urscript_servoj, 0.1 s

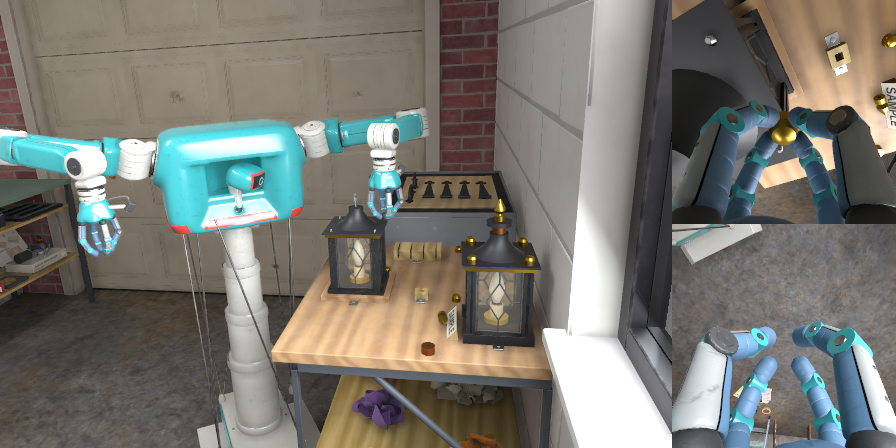R joints 71 100 -66 132 -78 82 -64, 317 -377 226, 0 0 -100, 40 -92 0, 22, tips 0 -18 123, 18 0 124, 0 18 124, -17 0 123. L joints 72 79 -62 112 -82 91 127, 417 345 228, -1 0 -100, 21 98 0, 16, tips 0 14 122, 14 0 122, 0 -15 122, -15 0 122. Torso joints 524. Base. Camera 1685 -244 645, -90 32 -30, 35 94 -6
servoj([1.2312, 1.7463, -1.1509, 2.3125, -1.3542, 1.4244, -1.1240]) # right
rq_move(210) # right
set_thumb([0.000, -0.018, 0.123]) # right
set_index([0.018, 0.000, 0.124]) # right
set_middle([0.000, 0.018, 0.124]) # right
set_ring([-0.017, 0.000, 0.123]) # right
servoj([1.2546, 1.3819, -1.0850, 1.9519, -1.4357, 1.5911, 2.2144]) # left
rq_move(224) # left
set_thumb([0.000, 0.014, 0.122]) # left
set_index([0.014, 0.000, 0.122]) # left
set_middle([0.000, -0.015, 0.122]) # left
set_ring([-0.015, 0.000, 0.122]) # left
set_torso([0.524])
set_base([0.000, 0.000, 0.0000])

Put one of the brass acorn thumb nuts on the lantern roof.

set_ring([-0.018, 0.000, 0.123]) # right
servoj([1.3032, 1.2716, -1.0988, 1.8973, -1.4494, 1.6194, 2.4306]) # left
rq_move(253) # left
set_thumb([0.000, -0.007, 0.109]) # left
set_index([-0.014, 0.000, 0.102]) # left
set_middle([0.000, 0.013, 0.102]) # left
set_ring([0.014, 0.000, 0.102]) # left
set_base([0.000, 0.000, -0.0003])
